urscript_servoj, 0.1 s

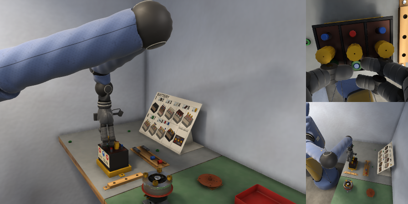R joints 120 48 -123 132 -71 9 -74, 573 -260 125, -1 0 -100, -45 -89 0, 7, tips 0 -17 160, 15 15 161, -15 9 159. Torso joints 683. Base. Camera -54 -1042 558, 76 61 -23, 63 -78 1
servoj([2.1015, 0.8462, -2.1422, 2.3002, -1.2314, 0.1527, -1.2978])
rq_move(244)
set_thumb([0.000, -0.017, 0.160])
set_index([0.015, 0.015, 0.161])
set_middle([-0.015, 0.009, 0.159])
set_torso([0.683])
set_base([0.000, 0.000, 0.0000])

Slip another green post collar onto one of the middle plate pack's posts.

rq_move(255)
set_thumb([0.000, -0.015, 0.158])
set_index([0.015, 0.010, 0.159])
set_middle([-0.015, 0.010, 0.159])
